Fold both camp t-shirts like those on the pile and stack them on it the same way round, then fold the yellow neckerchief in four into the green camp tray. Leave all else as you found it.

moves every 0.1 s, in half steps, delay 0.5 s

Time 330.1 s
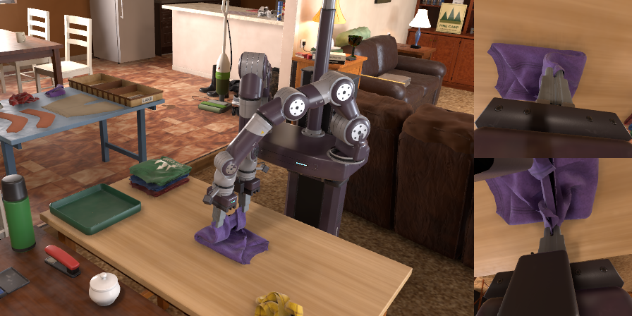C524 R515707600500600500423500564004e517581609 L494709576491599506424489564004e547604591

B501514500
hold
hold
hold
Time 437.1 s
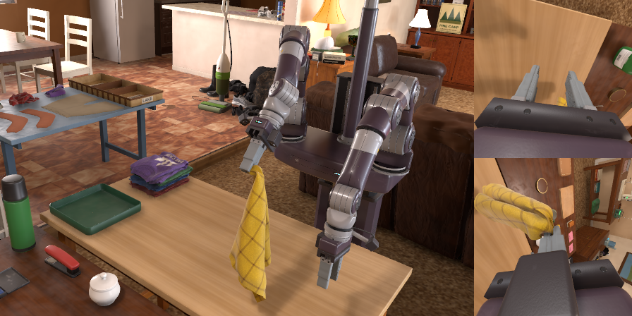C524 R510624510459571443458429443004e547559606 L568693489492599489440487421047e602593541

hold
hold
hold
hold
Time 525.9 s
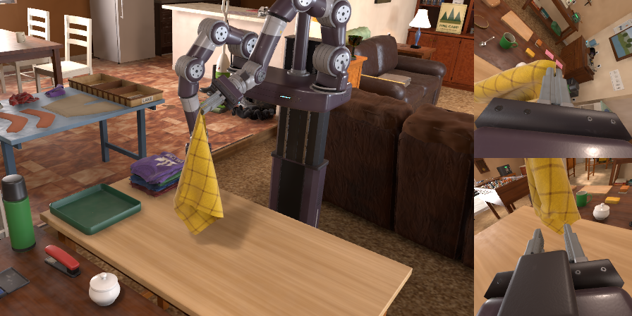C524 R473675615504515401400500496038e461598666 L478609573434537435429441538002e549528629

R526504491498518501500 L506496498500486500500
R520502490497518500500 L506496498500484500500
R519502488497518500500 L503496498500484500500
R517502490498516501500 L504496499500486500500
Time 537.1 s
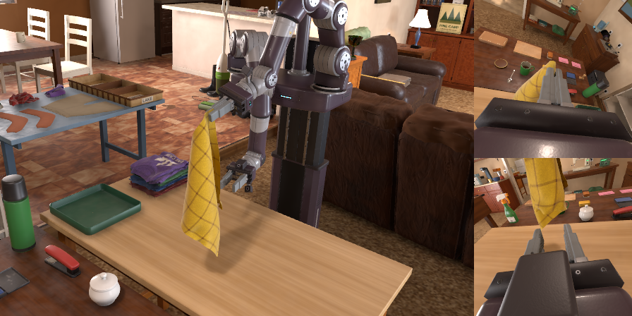C524 R499679589457510410410500543038e525606643 L485606553433536436427478564002e551527616

R500502510502488499500 L509502506512500486500
R500502510500488500500 L509502506512500483500
R498502511500488500500 L511502504512498483500
R500502513502486499500 L511502504514498485500
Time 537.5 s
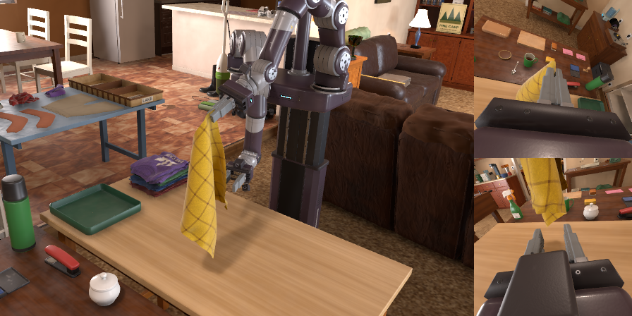C524 R499680591465511407407500536038e521606643 L487607553437548439425479562002e553524617

R500502513502486499500 L509504506515500484500
R501502512502486499500 L510504507515498484500
R501504512503486500500 L512504506517498482500
R500504513503488500500 L512502506518496484500
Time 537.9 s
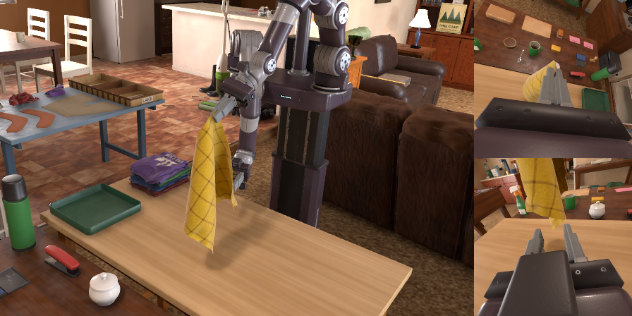C524 R499681592472512405404500528038e517607643 L489608554442559444422482560002e555521618

R500504513502488499500 L512504506519494486500
R501502512502488499500 L514504505519492486500
R500502510502488499500 L514504505519490486500
R500502510500488500500 L514502505519488488500
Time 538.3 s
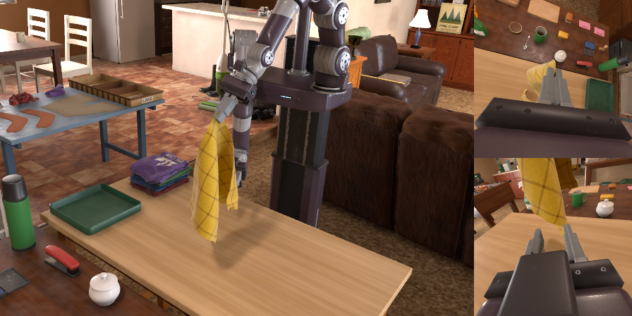C524 R499682595483514402401500517038e509607643 L491609555452574452419484557002e555519618

R501502512500488500500 L514504505520486490500
R500500510500490500500 L512504506522486489500
R500500507502490499500 L512504506519484488500
R500502507502490499500 L512504506519482488500
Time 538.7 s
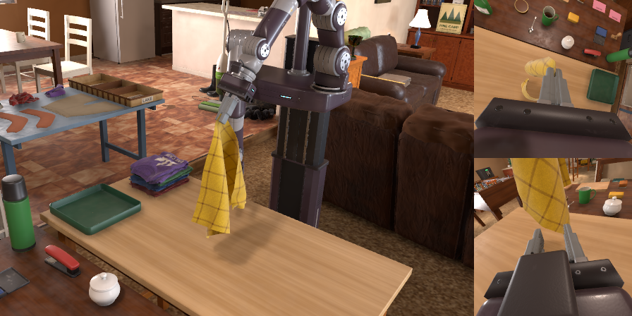C524 R499683597491515402400500509038e504607644 L493611555461583461415485551002e555519617

R500502507500492500500 L512504506517482490500
R500500507500494500500 L512506506517480490500
R502500506501494502500 L514504505516480491500
L514504505516480491500
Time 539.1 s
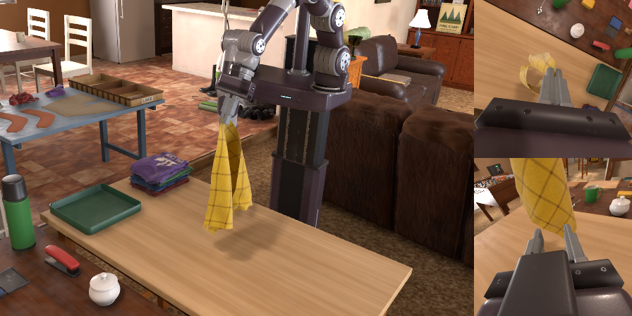C524 R498684599499516401400500501038e498608646 L496612556472592471410485540002e553520615

R502498503500498500500 L512504506514480492500
L511502504512478493500
R500498503 L511504504512478493500
L509504506511480494500
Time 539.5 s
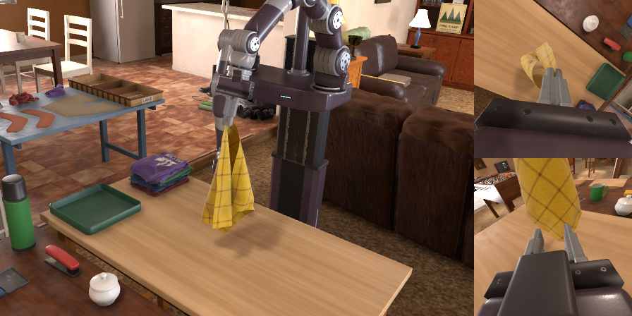C524 R498684600504517401400500496038e493608647 L498613557483597481404488524002e551523612

L509502506508480494500
L509502506506482495500
L509502506505482496500
L509502506503482498500
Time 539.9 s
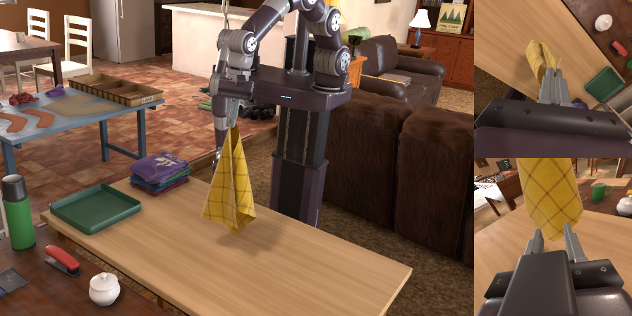C524 R498684600506517402400500494038e492608647 L501614558491599489401492508002e549525609

L508502504503484500500
L508502504501486502500
L508502504500486500500
L505500504500488500500
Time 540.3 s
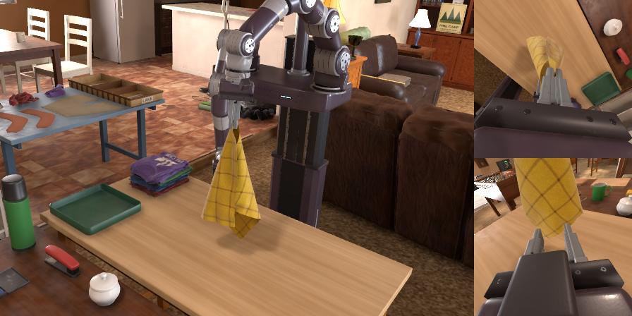C524 R498685600506517402400500494038e492608647 L502615558496600494400495493002e548527607

L502498503500490500500
L502498503500492500500
L502500503500494500500
Le499492496
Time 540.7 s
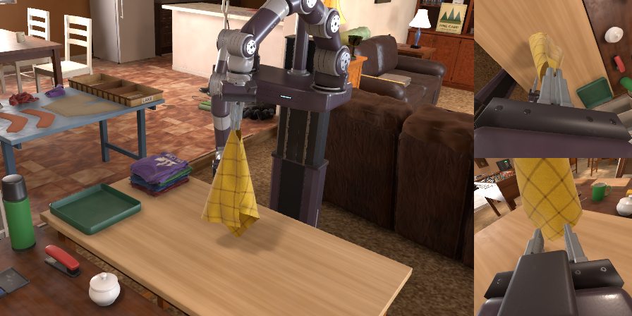C524 R498685600506517402400500494038e492608647 L504616559496600496402496481002e548527607

L502498503
hold
hold
hold
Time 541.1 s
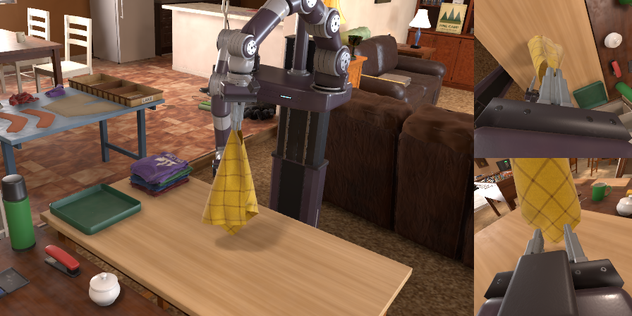C524 R498685600506517402400500494038e492608647 L504616559497600496404496474002e548527607

L501498502
L503498500
hold
hold
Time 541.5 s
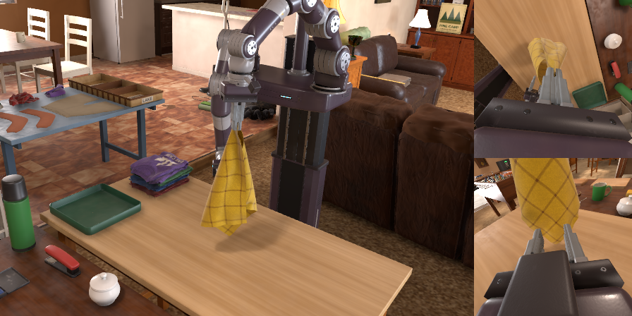C524 R498685600506517402400500494038e492608647 L504617559497600496404496473002e548527607

hold
hold
hold
hold
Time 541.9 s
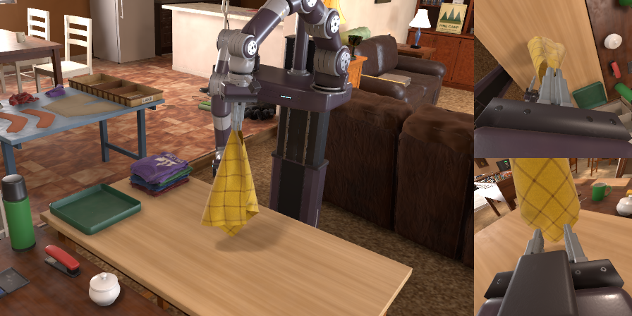C524 R498685600506517402400500494038e492608647 L505617559497600496404496473002e548527607

hold
hold
hold
hold
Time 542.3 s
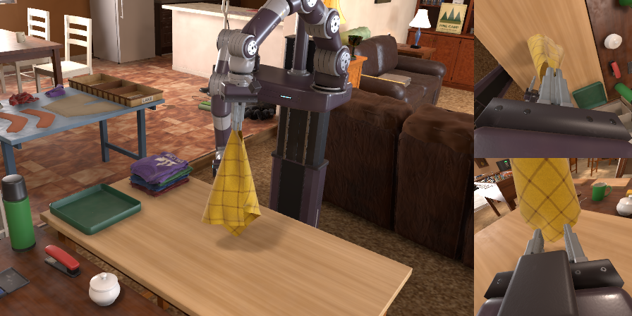C524 R498685600506517402400500494038e492608647 L505617559497600496404496473002e548527607

hold
hold
hold
hold
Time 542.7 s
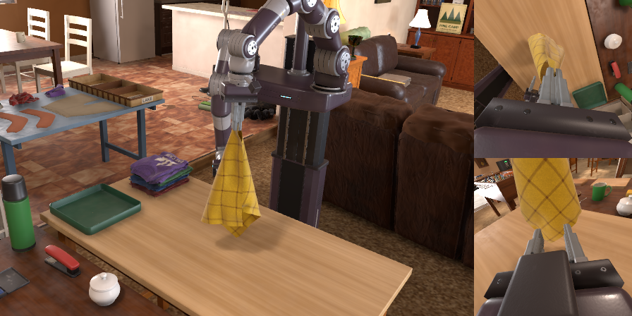C524 R498685600506517402400500494038e492608647 L505617559497600496404496473002e548527607

hold
hold
hold
hold
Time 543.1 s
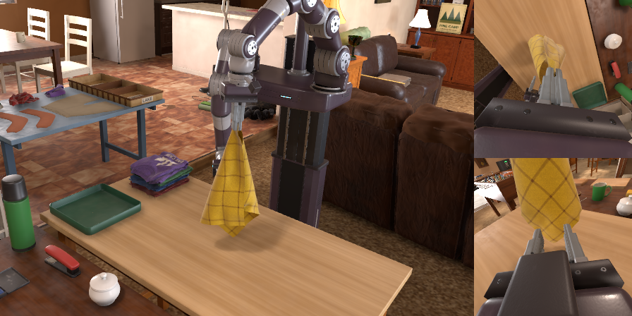C524 R498685600506517402400500494038e492608647 L505617559497600496404496473002e548527607

hold
hold
hold
hold
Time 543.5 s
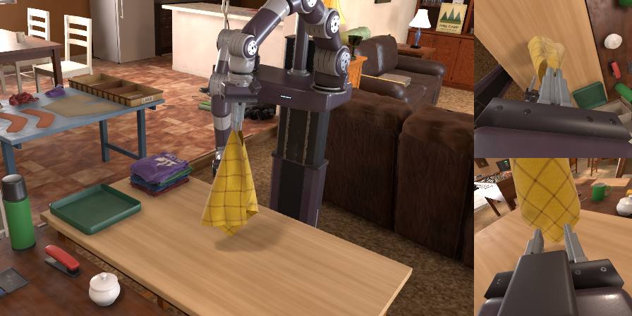C524 R498685600506517402400500494038e492608647 L505617559497600496404496473002e548527607

hold
hold
hold
hold
hold
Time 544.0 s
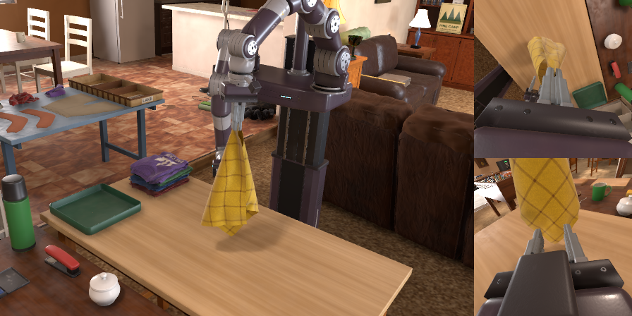C524 R498685600506517402400500494038e492608647 L505617559497600496404496473002e548527607

hold
hold
hold
hold
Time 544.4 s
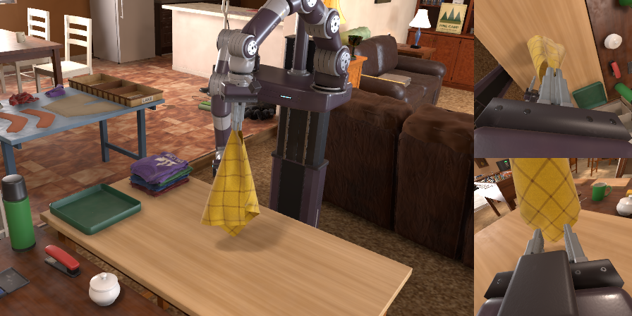C524 R498685600506517402400500494038e492608647 L505617559497600496404496473002e548527607

hold
L501498502496504505500
L501498502492510509500
L501496504490512510500
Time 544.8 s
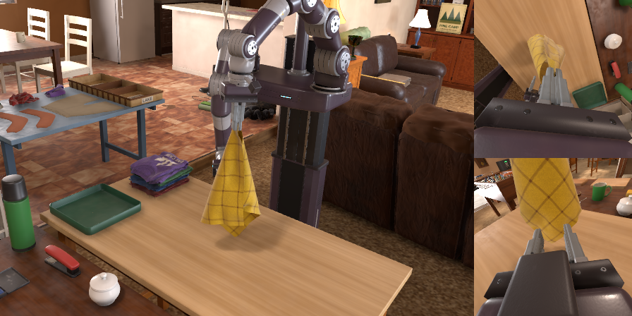C524 R498685600506517402400500494038e492608647 L505617559497600496404496473002e548527607

L501496504487512510500
L498496504484516512500
R501500502 L498496504480520513500
L498496504478522514500
L498494504477522513500
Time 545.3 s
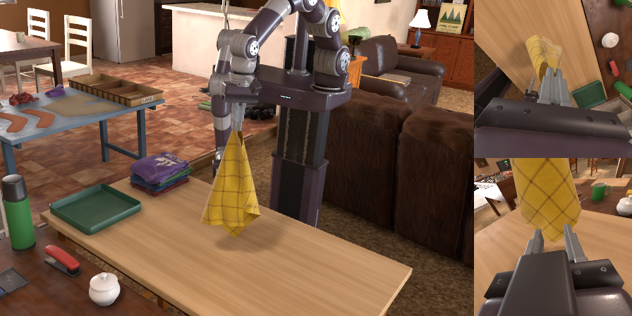C524 R498685600506517402400500494038e492608647 L505617559494600493403492477002e549525608

L498494504477520513500
L496494505477520513500
L495494506474520512500
L495496506473520511500
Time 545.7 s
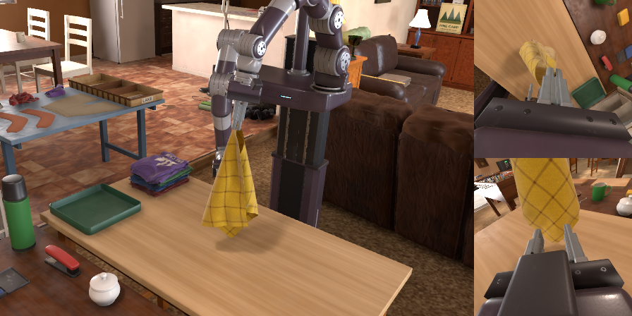C524 R498685600506517402400500494038e492608647 L504616559484597482402482490002e553521612

L495496504474520509500
L495494504474520509500
L495494506472520509500
L492494509472518509500
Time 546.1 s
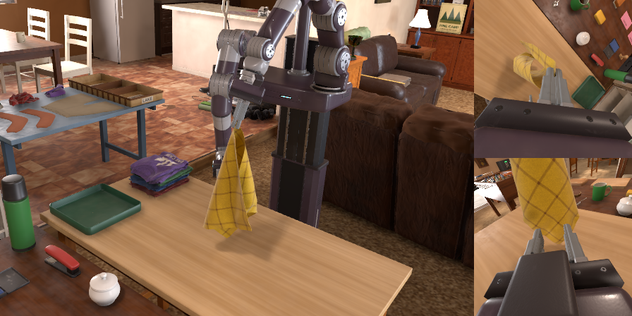C524 R498685600506517402400500494038e492608647 L503616559471591469404473510002e556518616

L493494508472518509500
L495494506470518507500
L495494506470516507500
L492494506472516506500
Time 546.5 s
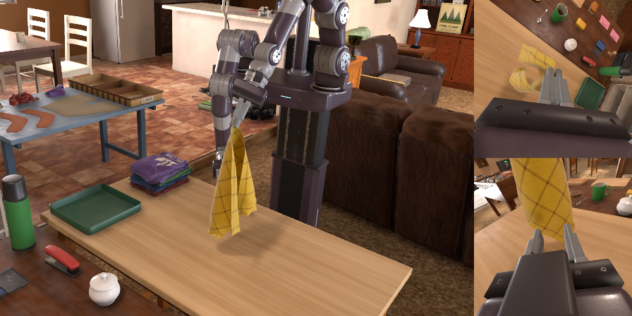C524 R498685600506517402400500494038e492608647 L502615560459581457409470530002e558517619

L494494505474518505500
L494494505476520505500
L494494505481520504500
L495494506484522505500
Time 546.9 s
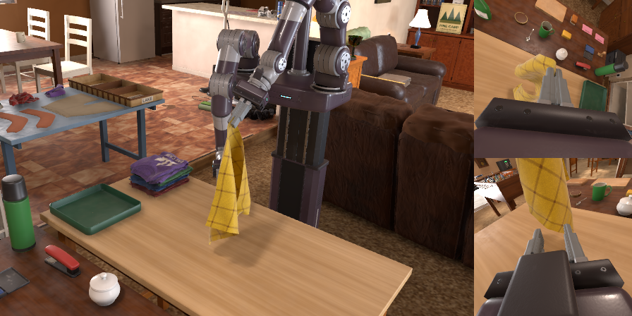C524 R498685600506517402400500494038e492608647 L501614561449567447416474548002e559518620

L495494506484522505500
L495496506484522505500
L494494505482524506500
L494492505482526506500
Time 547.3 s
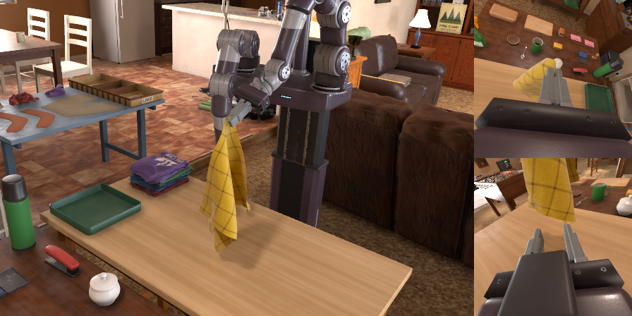C524 R498685600506517402400500494038e492608647 L499613561439554442425483563002e558521619

L494494505481526504500
L495494506479528506500
L495492506481528504500
L495496506482528503500
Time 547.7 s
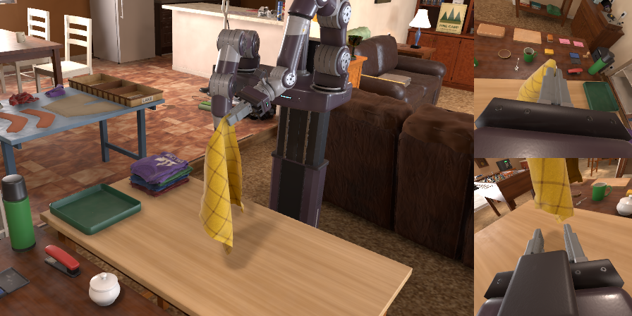C524 R498685600506517402400500494038e492608647 L498612562428545447437489577002e559524616

L495496506482528503500
L496496505484528502500
L496494505484526502500
L495494506484526502500
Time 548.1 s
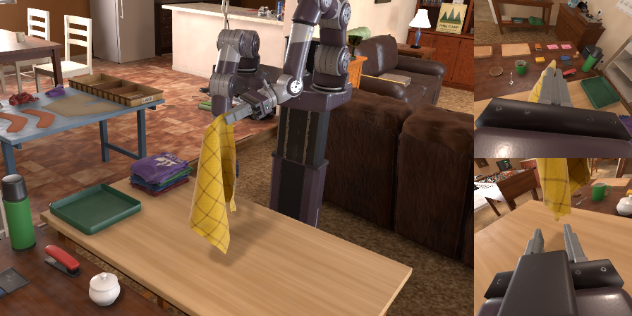C524 R498685600506517402400500494038e492608647 L496611563416534458456501590002e561528609

L494492505484526502500
L495494504484526502500
L495494504484524505500
L496496505484524505500
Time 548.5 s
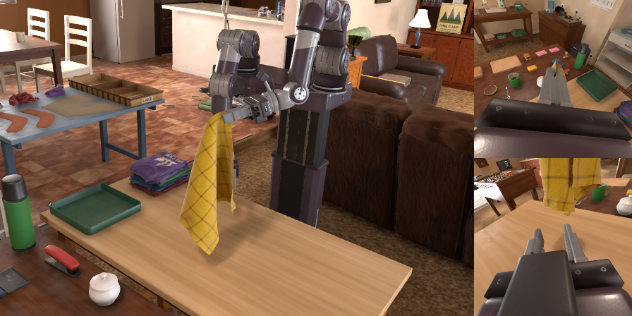C524 R498685600506517402400500494038e492608647 L495610563408528473476512596002e563532605

L499496506486522505500
L499496506490518503500
L498496504492512503500
L498496504492510503500
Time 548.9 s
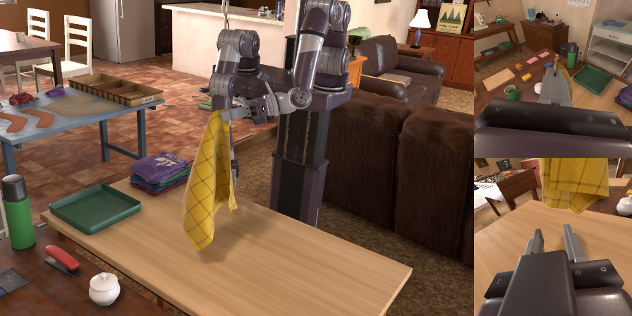C524 R498685600506517402400500494038e492608647 L493609564404524487492522597002e564535602

L498496504492510503500
L498496504494510502500
L500498503494510502500
L500498503494508502500
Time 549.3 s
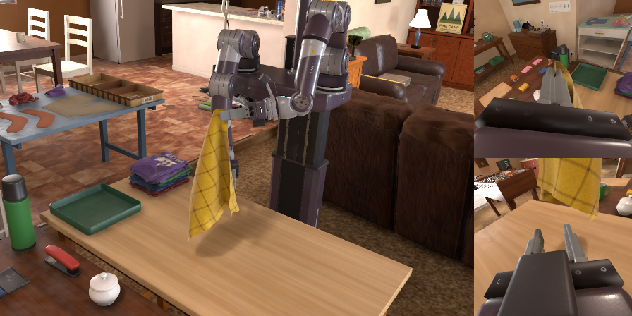C524 R498685600506517402400500494038e492608647 L493609564402520500507532594002e566540599

L500498503497506502500
Re501500502 L500498503498502501500e502510503
hold
hold
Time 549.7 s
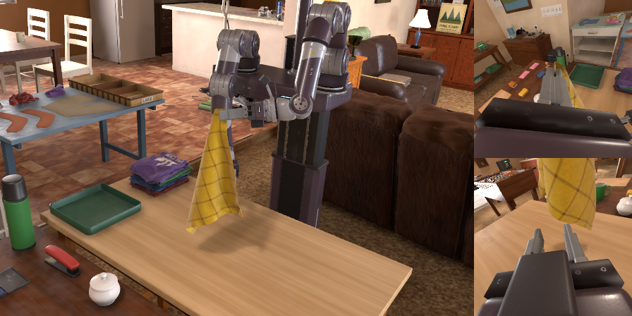C524 R498685600506517402400500494038e492608647 L492608564402518507513537592002e566542598

L501496504
hold
hold
hold
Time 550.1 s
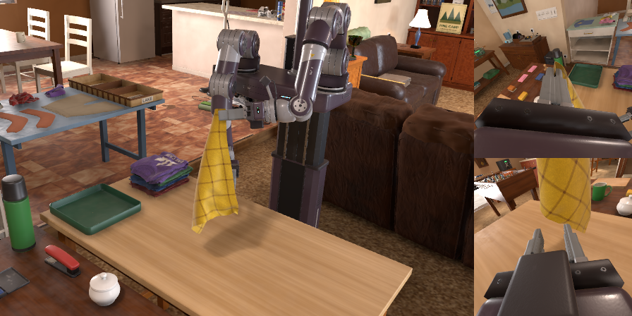C524 R498685600506517402400500494038e492608647 L492609564402517510517540590002e566544598

hold
hold
hold
hold
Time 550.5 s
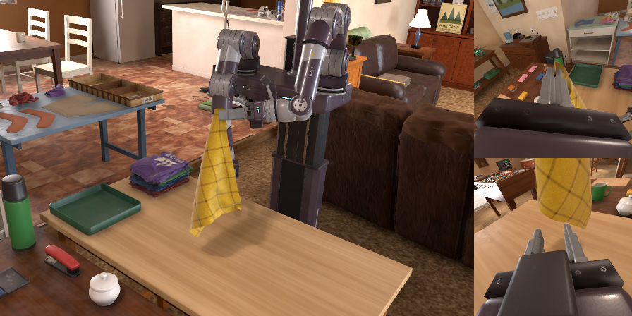C524 R498685600506517402400500494038e492608647 L492608564402517510517540590002e566544598

hold
hold
hold
hold
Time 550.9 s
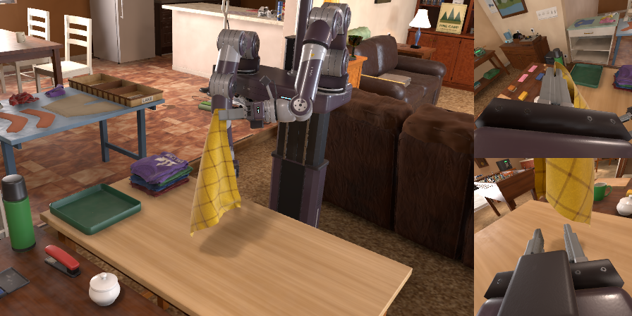C524 R498685600506517402400500494038e492608647 L492608564402517510517540590002e566544598

hold
hold
hold
hold
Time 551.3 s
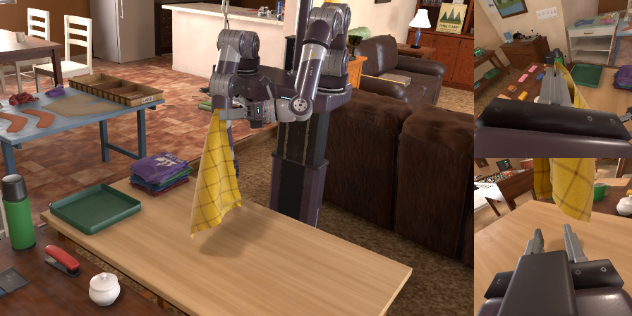C524 R498685600506517402400500494038e492608647 L492609564402517510517540590002e566544598

hold
hold
hold
hold
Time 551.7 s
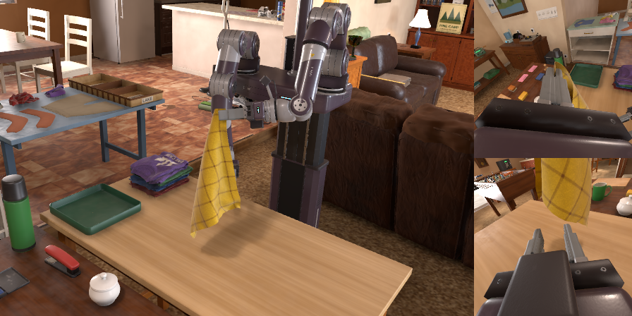C524 R498685600506517402400500494038e492608647 L492609564402517510517540590002e566544598

hold
hold
hold
hold
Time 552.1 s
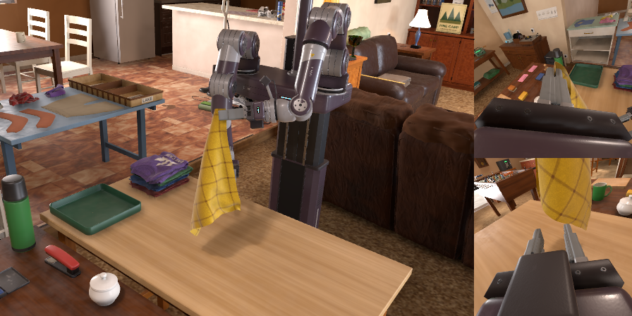C524 R498685600506517402400500494038e492608647 L492609564402517510517540590002e566544598

hold
hold
hold
hold
